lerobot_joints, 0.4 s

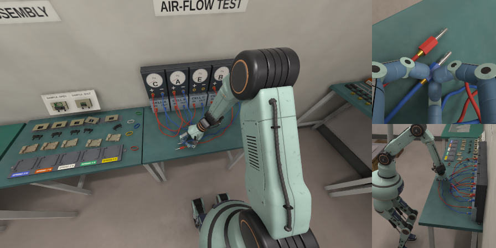R joints 1 36 116 64 43 -93, 396 147 22, -4 61 -79, 83 46 31, 9, tips 0 -15 132, 6 4 130, -13 9 132. Torso joints 254. Base. Head -10 54. Camera 45 197 693, 58 -10 -81, -17 -98 0
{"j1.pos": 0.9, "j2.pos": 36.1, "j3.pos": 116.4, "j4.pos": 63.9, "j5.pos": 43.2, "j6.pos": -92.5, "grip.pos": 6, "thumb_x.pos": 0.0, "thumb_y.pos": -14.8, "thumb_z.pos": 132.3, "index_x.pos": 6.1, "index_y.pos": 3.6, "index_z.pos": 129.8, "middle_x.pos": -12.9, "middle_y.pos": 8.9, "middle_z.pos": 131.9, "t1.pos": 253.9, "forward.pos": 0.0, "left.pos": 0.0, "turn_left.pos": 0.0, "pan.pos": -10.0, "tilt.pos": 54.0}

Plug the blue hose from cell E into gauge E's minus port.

{"j1.pos": 0.7, "j2.pos": 36.7, "j3.pos": 114.9, "j4.pos": 63.3, "j5.pos": 43.6, "j6.pos": -91.5, "grip.pos": 4, "thumb_x.pos": 0.0, "thumb_y.pos": -13.2, "thumb_z.pos": 131.5, "index_x.pos": 6.4, "index_y.pos": 3.8, "index_z.pos": 131.1, "middle_x.pos": -10.8, "middle_y.pos": 6.7, "middle_z.pos": 130.3, "t1.pos": 254.0, "forward.pos": -0.1, "left.pos": 0.0, "turn_left.pos": 0.0, "pan.pos": -10.1, "tilt.pos": 53.9}
